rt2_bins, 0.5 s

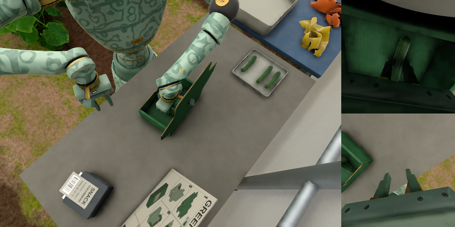R 394 -243 146, 18 -1 -98, -7 -100 0, 38. L 479 -15 30, 0 0 -100, 44 -90 0, 24. Base. Camera 768 -173 813, -32 18 -93, 48 88 1

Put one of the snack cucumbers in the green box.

0 128 128 128 128 128 128 167 128 128 124 128 128 128 209 128 128 128
